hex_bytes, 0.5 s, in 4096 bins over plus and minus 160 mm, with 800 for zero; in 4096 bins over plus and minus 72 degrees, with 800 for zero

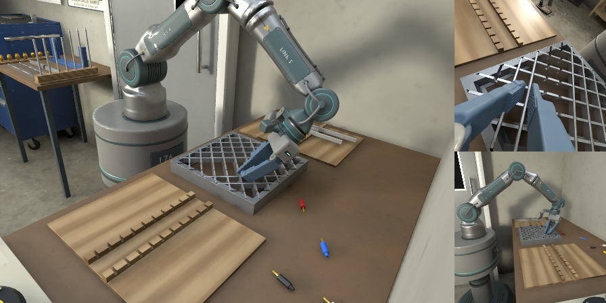R 69 410 657, -65 76 -3, -10 -5 99, 11. Base. Camera 1273, 3 47 88, 100 -6 0

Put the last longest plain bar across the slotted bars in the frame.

85E9645FB8B580F725E0B800800800
